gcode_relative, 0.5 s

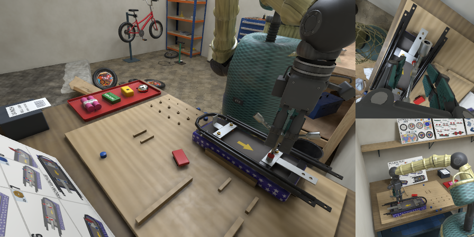R 573 333 155, 0 0 -100, 96 29 0, 54. Camera 978 428 415, -55 -62 -56, -77 64 5

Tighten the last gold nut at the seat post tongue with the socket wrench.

G91 G1 X-0.3 Y-0.5 Z33.9 A0.1 B0.0 C15.6 S53.9
